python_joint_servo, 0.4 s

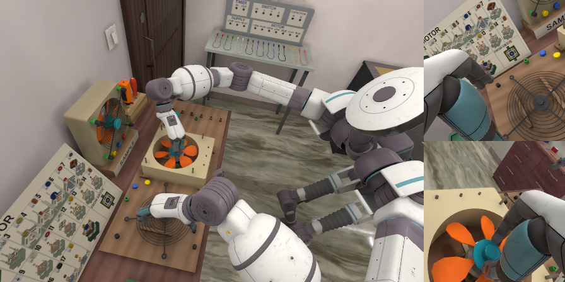R joints 126 41 -79 73 122 -89 -73, 820 -191 936, 1 1 -100, -32 95 0, 19, tips 21 30 153, 23 86 155, 9 54 93. L joints 132 45 -79 94 77 -73 30, 863 164 1018, 0 0 -100, -94 34 0, 119, tips 22 14 152, 30 -130 154, 6 -130 154. Torso joints 272. Base. Camera 860 443 1697, -20 -64 -74, -98 17 11
right.servo_j([2.201, 0.710, -1.378, 1.277, 2.133, -1.561, -1.280])
right.gripper.move(0.019)
right.move_thumb(0.021, 0.030, 0.153)
right.move_index(0.023, 0.086, 0.155)
right.move_middle(0.009, 0.054, 0.093)
left.servo_j([2.311, 0.790, -1.377, 1.645, 1.340, -1.266, 0.528])
left.gripper.move(0.119)
left.move_thumb(0.022, 0.014, 0.152)
left.move_index(0.030, -0.130, 0.154)
left.move_middle(0.006, -0.130, 0.154)
torso.move(0.272)
base.move(0.000, 0.000, 0.000)

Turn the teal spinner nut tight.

right.servo_j([2.192, 0.656, -1.371, 1.202, 2.142, -1.681, -1.422])
right.gripper.move(0.020)
right.move_middle(0.008, 0.055, 0.092)
left.servo_j([2.310, 0.791, -1.376, 1.644, 1.341, -1.265, 0.527])
